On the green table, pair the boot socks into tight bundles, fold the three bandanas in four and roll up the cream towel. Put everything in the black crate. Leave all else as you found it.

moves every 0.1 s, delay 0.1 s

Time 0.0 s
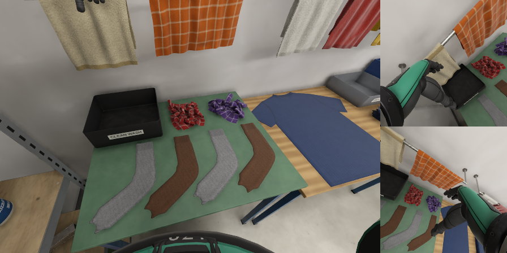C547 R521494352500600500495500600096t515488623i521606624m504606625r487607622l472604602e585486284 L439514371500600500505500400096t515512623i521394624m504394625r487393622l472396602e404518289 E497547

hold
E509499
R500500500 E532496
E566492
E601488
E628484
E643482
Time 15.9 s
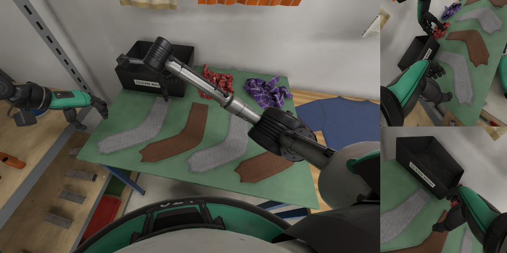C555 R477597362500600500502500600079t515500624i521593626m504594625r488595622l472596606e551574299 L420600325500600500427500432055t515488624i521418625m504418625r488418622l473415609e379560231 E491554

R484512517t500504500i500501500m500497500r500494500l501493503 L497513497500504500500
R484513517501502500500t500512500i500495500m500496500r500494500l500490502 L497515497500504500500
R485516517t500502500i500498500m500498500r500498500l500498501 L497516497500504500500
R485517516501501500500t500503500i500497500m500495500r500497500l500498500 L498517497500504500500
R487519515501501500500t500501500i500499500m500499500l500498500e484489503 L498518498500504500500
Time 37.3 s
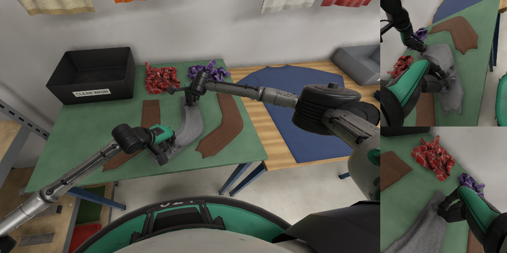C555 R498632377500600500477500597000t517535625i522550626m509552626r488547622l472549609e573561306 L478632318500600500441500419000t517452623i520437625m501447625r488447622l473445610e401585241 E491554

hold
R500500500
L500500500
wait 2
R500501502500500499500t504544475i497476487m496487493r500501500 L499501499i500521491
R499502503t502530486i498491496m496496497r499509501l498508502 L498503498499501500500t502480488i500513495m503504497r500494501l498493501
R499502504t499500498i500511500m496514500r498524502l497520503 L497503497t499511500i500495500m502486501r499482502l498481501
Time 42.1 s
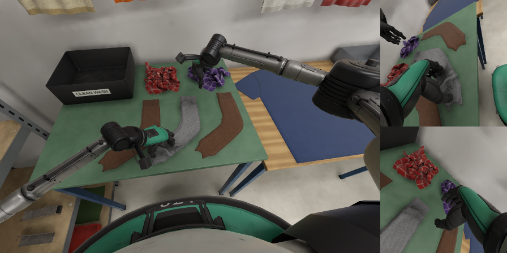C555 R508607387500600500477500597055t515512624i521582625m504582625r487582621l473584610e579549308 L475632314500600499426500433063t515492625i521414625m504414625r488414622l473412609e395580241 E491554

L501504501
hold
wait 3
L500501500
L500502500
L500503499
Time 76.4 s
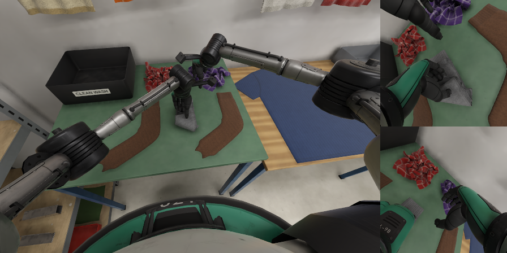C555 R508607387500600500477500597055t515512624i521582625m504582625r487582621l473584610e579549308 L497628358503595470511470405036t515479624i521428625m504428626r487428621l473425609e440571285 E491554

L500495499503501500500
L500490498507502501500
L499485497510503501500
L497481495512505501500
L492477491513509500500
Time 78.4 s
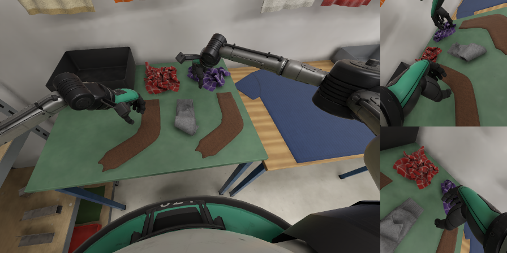C555 R508607387500600500477500597055t515512624i521582625m504582625r487582621l473584610e580549308 L452603333500600500457500410036t515479624i521428625m504428626r487428621l473425609e384559250 E491554

L492499496500501500500
hold
hold
R499502494502500500500
R497505486504500501500
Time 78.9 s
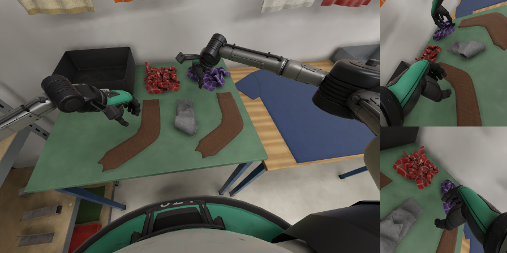C555 R508607386500600500477500597055t515512624i521582625m504582625r487582621l473584610e579549308 L449603331500600500456500410036t515479624i521428625m504428626r487427621l473425609e381557246 E491554

R495509477505501501500
R494511472507501501500
R492513468508501502500
R492514465509502502500
R492514464509502502500e510512489
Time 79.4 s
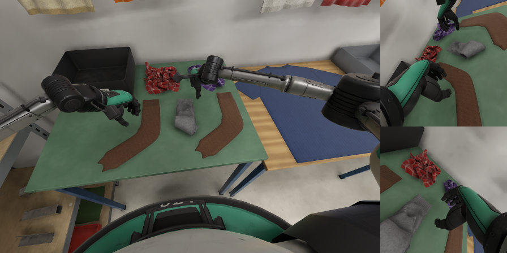C555 R505612374498599512478488597055t515512624i521582625m504582625r487582621l473584610e585553304 L449603331500600500456500410036t515479624i521428625m504428626r487427621l473425609e381557246 E491554

R491514463509501502500
R492514464509501501500
R492515464508501501500
R491515464509502502500
R491515464509502502500e498518490
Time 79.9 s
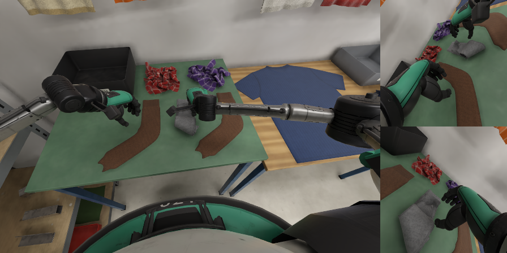C555 R501619357496596528482472594055t515512624i521582625m504582625r487582621l473584610e589561298 L449603331500600500456500410036t515479624i521428625m504428626r487427621l473425609e381557246 E491554

R491515463509501502500e496517491
R492514465509501501500
R493514467508501501500
R493511472507501501500
R494509479505501501500
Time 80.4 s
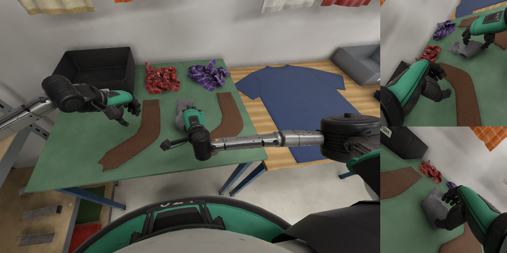C555 R497626339493590542485457589055t515512624i521582625m504582625r487582621l473584610e588570293 L449603331500600500456500410036t515479624i521428625m504428626r487427621l473425609e381557246 E491554

R496506485504501501500
R498503492
hold
hold
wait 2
Ri500501500
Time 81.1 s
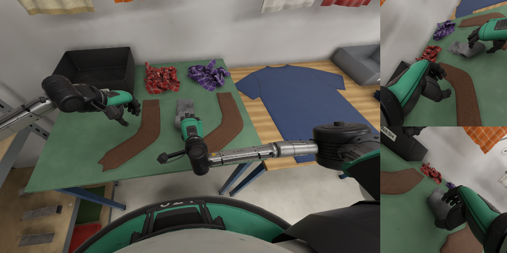C555 R495628334493588547487453587055t515512624i521582625m504582625r487582621l473584610e586574290 L449603331500600500456500410036t515479624i521428625m504428626r487427621l473425609e381557246 E491554

Rt516509501i501511500m500504501r500501500
Rt542528494i502529495m500522502r500512501l499503499
Rt553551478i504549481m500544496r498533496l495512496
Rt537566461i505547475m500558481r496551484l490528486
Rt497569454i503527482m500547476r496544480l490529483
Rt485545468i502510491r498524485l493524481
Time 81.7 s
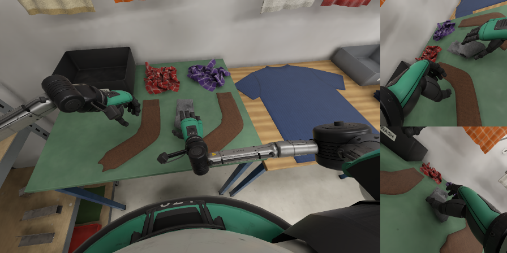C555 R495628334493588547487453587054t571559605i525630610m504627621r485615618l468598605e586574290 L449603331500600500456500410036t515479624i521428625m504428626r487427621l473425609e381557246 E491554

Rt489519485i501505494m500510491r499510491l497513488
Rt493505497r499507493l499506494
R500501500l499502497
R500505499t496501502m500501498
R500510498t499500501l499500500
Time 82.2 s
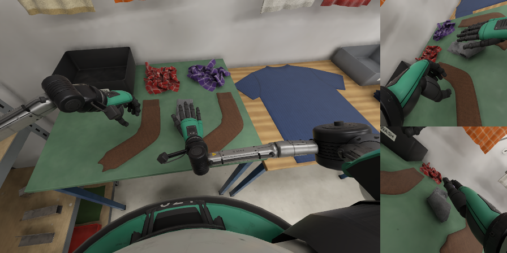C555 R495628334493588547487453587030t557604574i527643597m504654602r482644598l461623586e586574290 L449603331500600500456500410036t515479624i521428625m504428626r487427621l473425609e381557246 E491554

R501517498m500500499l500499501e496503499
R501521497m500499501e495504499
R500522497l500501499
R500521497l500502497
R501517498
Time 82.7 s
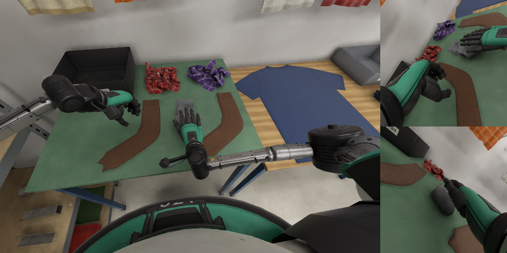C555 R496636333493588547487453587030t556604575i527643597m504654602r482645597l460621588e584577289 L449603331500600500456500410036t515479624i521428625m504428626r487427621l473425609e381557246 E491554

R501511498
R500505499l500499501
Rl499502497
R500500500
hold
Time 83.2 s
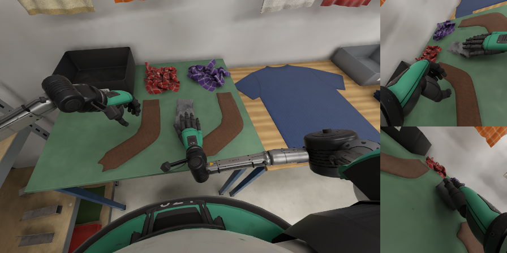C555 R496641333493588547487453587029t556604575i527643597m504653602r482645597l460620589e583578288 L449603331500600500456500410036t515479624i521428625m504428626r487427621l473425609e381557246 E491554

hold
R500501500
R500503500
R500504500
R500504500
R500504500
R500504500
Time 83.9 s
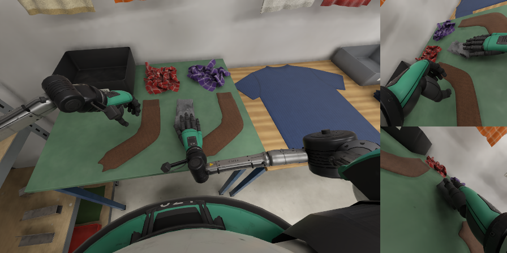C555 R496643333493588547487453587029t556604575i527643597m504653602r482645597l460620588e582579288 L449603331500600500456500410036t515479624i521428625m504428626r487427621l473425609e381557246 E491554

R500504500
R500504500
R500504500
R500503500
R500504500
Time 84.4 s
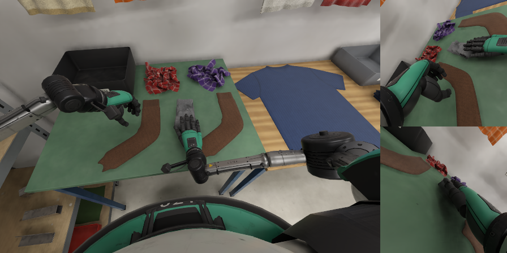C555 R496645333493588547487453587029t556604575i527643597m504653602r482645597l460620588e581580287 L449603331500600500456500410036t515479624i521428625m504428626r487427621l473425609e381557246 E491554

R500504499
R500504499
R500504500
R500504500
R500504500
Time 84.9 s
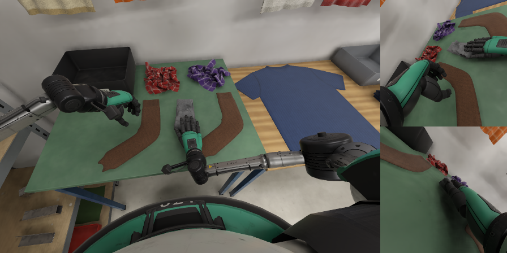C555 R496647333493588547487453587030t556604575i527643597m504653602r482645597l460620588e581580287 L449603331500600500456500410036t515479624i521428625m504428626r487427621l473425609e381557246 E491554

R500503500
R500502500
hold
hold
hold
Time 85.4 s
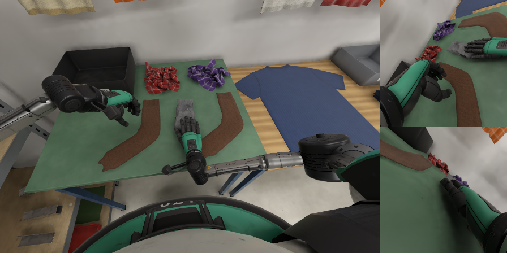C555 R496649333493588547487453587030t556604575i527643597m504653602r482645597l460620588e580581286 L449603331500600500456500410036t515479624i521428625m504428626r487427621l473425609e381557246 E491554

hold
R500500502
R500500504
R500499506e499497505
R500499507i499500501
R499500509
R499500510
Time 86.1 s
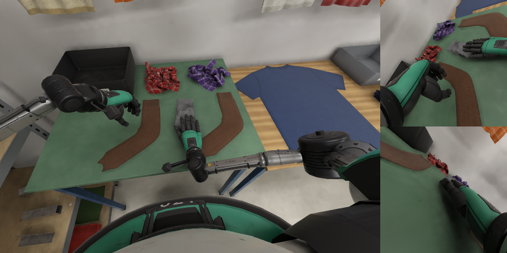C555 R496648335493588547487453587030t556604575i527644596m504653602r482645597l460620588e580580288 L449603331500600500456500410036t515479624i521428625m504428626r487427621l473425609e381557246 E491554

R499499510i500500499
R500499509i500501498
R499499509i501502498
R499500510i501501498
R499500510i501502497
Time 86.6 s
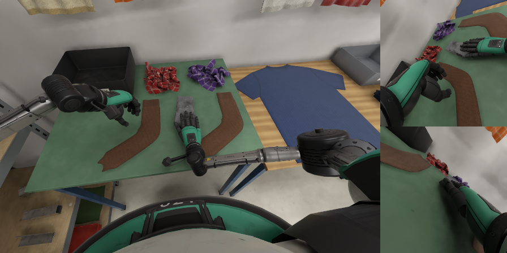C555 R495648340493588547487453587030t556604575i527644596m504653602r482645597l460620588e579579289 L449603331500600500456500410036t515479624i521428625m504428626r487427621l473425609e381557246 E491554

R499499509i500499500
R499499508i500499501
R499499508
R500499506
R500499504
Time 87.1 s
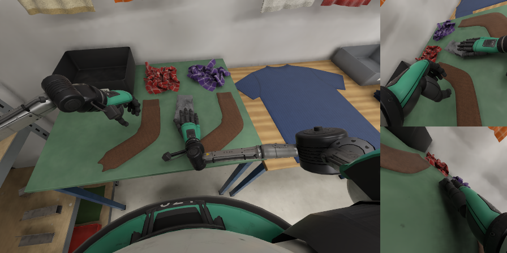C555 R495648344493588547487453587030t556604575i527644596m504653602r482645597l460621588e578579290 L449603331500600500456500410036t515479624i521428625m504428626r487427621l473425609e381557246 E491554

hold
R500500501
hold
hold
R500494499e502496503
R500487499e504493504
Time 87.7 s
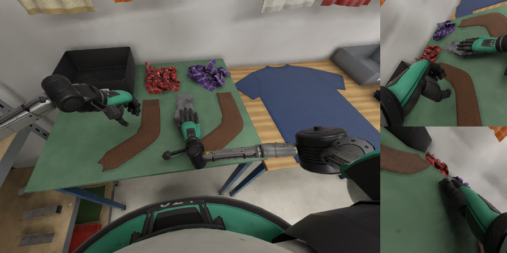C555 R495648345493588547487453587030t556604575i527643597m504653602r482645597l460621588e578579290 L449603331500600500456500410036t515479624i521428625m504428626r487427621l473425609e381557246 E491554

R500478499e507492504
R500473499e508491504
R499469500498503500500e506491506
R498466502497506500500
R497466504495509500500
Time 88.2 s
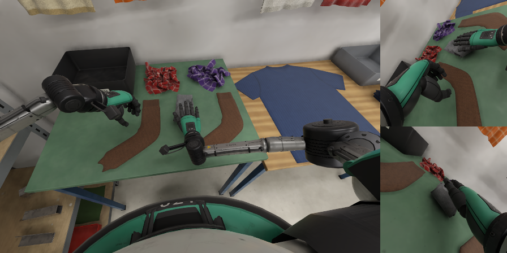C555 R494636345494589546489454588030t556604575i527643597m504653602r482645597l460621588e581575292 L449603331500600500456500410036t515479624i521428625m504428626r487427621l473425609e381557246 E491554

R496467506494512500500
R495471506493513500500
R495476505494512499500
R497483504495509499500e486497508
R498489503496506499500
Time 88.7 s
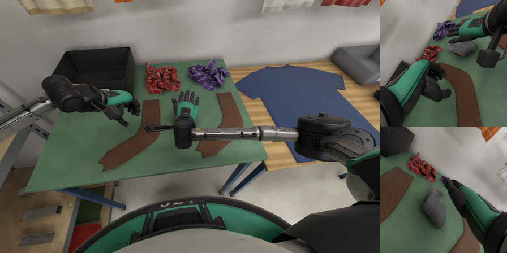C555 R493621347502593536507463593030t556604575i527643597m504653602r482645597l460621588e576574296 L449603331500600500456500410036t515479624i521428625m504428626r487427621l473425609e381557246 E491554

R499494502498503500500
hold
hold
hold
Rt510492504i499495506m500498503r500499501
Rt523467520i497489512m500487511r501494506l500502497
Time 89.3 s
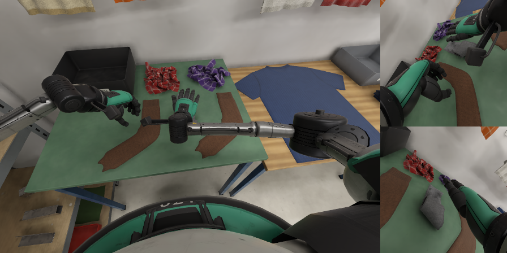C555 R492619348504594534510466593030t556604575i527643597m504653602r482645597l460621588e573573297 L449603331500600500456500410036t515479624i521428625m504428626r487427621l473425609e381557246 E491554

Rt514438537i495474521m500471519r503482515l503497503
Rt480415545i496473520m500465518r504477518l507493508
Rt441414529m500468511r504472516l510486512
Rt446444513i499486507m500480505r503480510l508490508
Rt467470499r501486505
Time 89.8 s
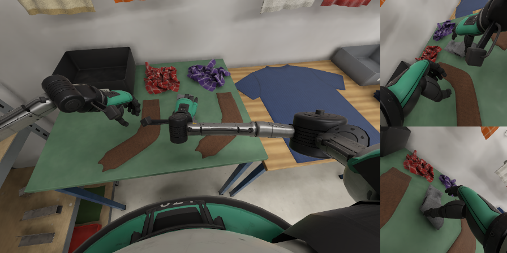C555 R492619348504594534510466593092t537505626i522613621m504612624r487616618l469610598e573573297 L449603331500600500456500410036t515479624i521428625m504428626r487427621l473425609e381557246 E491554

Rl502497502
Rt495503500i499495502m500497500r500495501l501497502
R500500500t497512501i499491502m500492500r500491500l501493504
Rt498513501i500489501m500488500r500488500l501491505
R500501500t499512500i500488500m500488500r500488500
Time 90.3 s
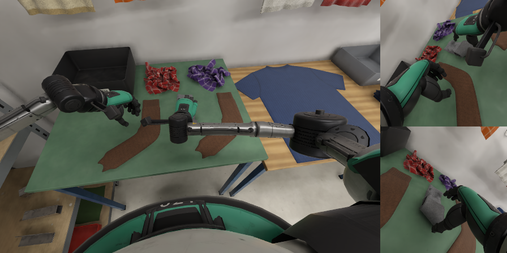C555 R493619348504594534510466593088t515497625i521600626m504601625r487601622l472601604e574573297 L449603331500600500456500410036t515479624i521428625m504428626r487427621l473425609e381557246 E491554

Rt500510500i500490500m500488500r500488500l500494503
R500501500t500511500i500489500m500488500r500488500l500491503
R500501500500501500500t500512500i500489500m500488500r500488500l500489502
R500501499500503500500t500510500i500490500m500488500r500488500l500490501
R501501499501505500500t500499500i500501500m500499500r500495500l500492500
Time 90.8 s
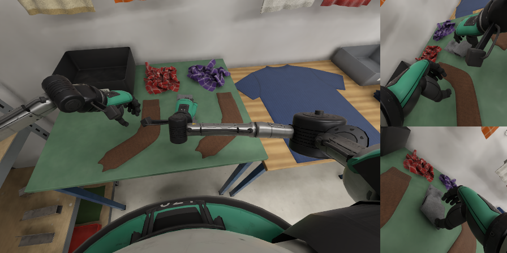C555 R493620348504594534511466593052t515515625i521582626m504581625r487582622l473586609e573573297 L449603331500600500456500410036t515479624i521428625m504428626r487427621l473425609e381557246 E491554

R501503499501507500500t501510498i500495499m500497499r500495500l500493500
R502505500501508499500t500500499i500497500m500497500r500498500l500498500
R501507499501509500500t500503500i500495500m500495500l500497500
R501508499502508500500t500505500i500497500m500499500r500499500
R501508499501506500500t501522495i500489498m500495499
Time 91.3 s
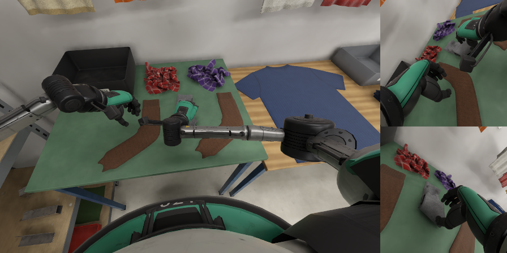C555 R493622347509593535523464591042t515519624i521576626m504575625r487575622l472578609e569576296 L449603331500600500456500410036t515479624i521428625m504428626r487427621l473425609e381557246 E491554

R501509500501503499500t500503500i500497500m500498500
R501509500t499492501i500501500m500499500
R500509500i500505501
R500508500t500493501m500501500
R500508500
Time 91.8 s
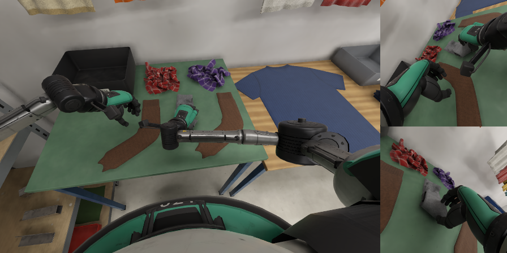C555 R494627347511593536526463589038t515520624i521574625m504574625r487575622l472577609e566578295 L449603331500600500456500410036t515479624i521428625m504428626r487427621l473425609e381557246 E491554

R500509499e499500500
R500509499
R501507500
R501506500
R500505500
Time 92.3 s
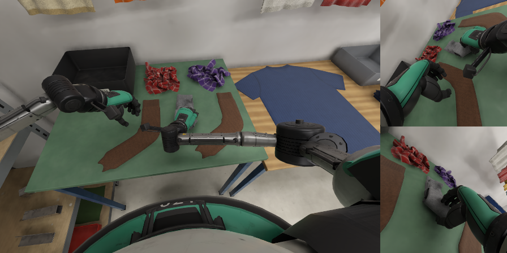C555 R494631347511593536526463589040t515519624i521574625m504574625r487575622l472577609e565579294 L449603331500600500456500410036t515479624i521428625m504428626r487427621l473425609e381557246 E491554

R500504500
R500502500
hold
hold
R500501501501501500500t500506500i500495500m500495500r500495500l500495500
R500501501502501500500
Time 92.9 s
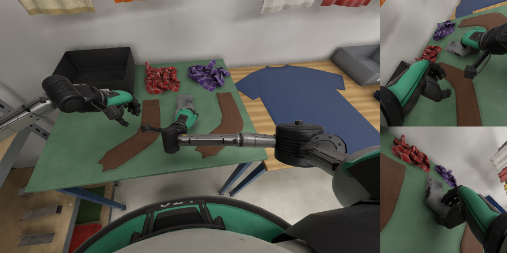C555 R494633347511593536526463589039t515520624i521574625m504574625r487575622l472577609e565579294 L449603331500600500456500410036t515479624i521428625m504428626r487427621l473425609e381557246 E491554

R500501501503500500500i500495500r500495500l500495500
R500501501504499499500t500504500i500494500m500495500r500495500l500495500
R501501502505500498500t500504500i500494500r500495500l500495500
R501501501505500498500t500504500i500494500m500495500r500495500l500495500
R500501501508500498500t500504500i500494500m500495500r500495500l500495500
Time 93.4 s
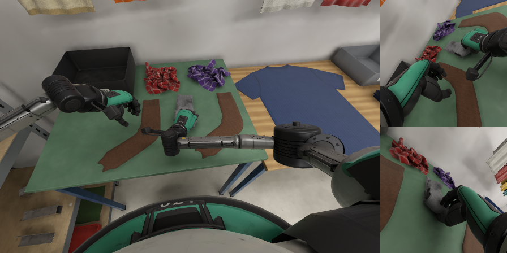C555 R494633348512590542526457586023t515528624i521565626m504566625r488566622l472568609e564580294 L449603331500600500456500410036t515479624i521428625m504428626r487427621l473425609e381557246 E491554

R500501501511500497500t500504500i500494500m500495500r500495500l500495500
R500502501514500496500t500504500i500493500m500495500r500495500l500495500
R501503501515500496500t500505500m500495500r500495500l500495500
R500503501511500497500t500505500i500496499m500495500
R501502501506500498500t500503500i500496499m500499500r500497500l501497500
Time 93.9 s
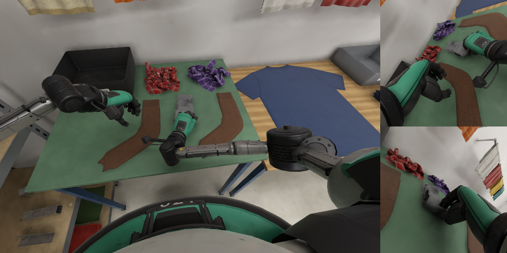C555 R494633349517579559523438575011t515533625i521559626m504559626r487558622l472560609e561582293 L449603331500600500456500410036t515479624i521428625m504428626r487427621l473425609e381557246 E491554

R501502501t501515495i499488496m500495498r500493500l501493500
R501502501t503528488i499481493m500492496r500493500l500493500
Rt503528488i499481493m500491496
R500501500t502521491i499484494m500494497
Rt501513495i499489496m501496498r500497499l500499500
Rt501509497i499491497m501497499r500496499l501499500
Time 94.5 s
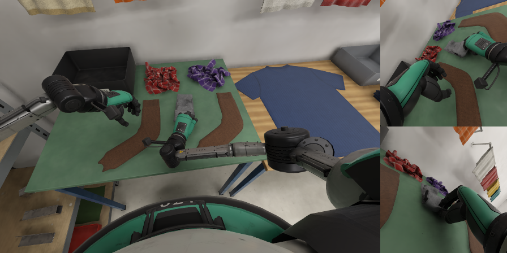C555 R494634350518577562522436573005t515537624i521556626m504557625r487553623l472552609e560582292 L449603331500600500456500410036t515479624i521428625m504428626r487427621l473425609e381557247 E491554

Rt501507498i499492497
Rt500506499i499493498r501497499
Rm500498500
R500499500499500500500t500504499i500494499
R500496500497500500500l500499500e503496505
R500490501495499501500t500504499r500497499e507493507
R500485502493498502500
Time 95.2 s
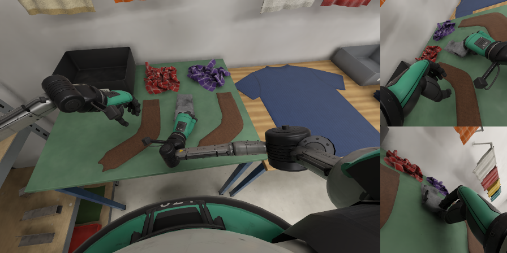C555 R494632349518578560522437575007t515534625i521555627m504557626r487550622l473551609e560581293 L449603331500600500456500410036t515479624i521428625m504428626r487427621l473425609e381557246 E491554

R500482502491497502500
R500480501489496502500t500505499
R501478503487495503500
R501479506485494503500
R501481509484492503500t500505499l500499500
